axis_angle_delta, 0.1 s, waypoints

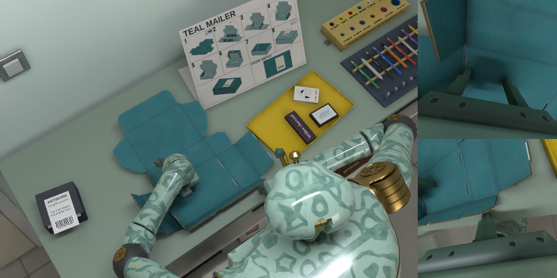R 309 -145 32, 35 31 -89, -3 -94 -34, 0. L 449 69 15, 4 0 -100, -2 -100 0, 72. Base. Camera -100 333 1570, 38 -26 -89, -57 -82 -1

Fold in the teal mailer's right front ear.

right position: 5.6 0.7 0.4; rotation: 0.25 0.94 0.22 0.8
left position: 0.0 0.0 -1.3
base: 0.0 0.0 0.0
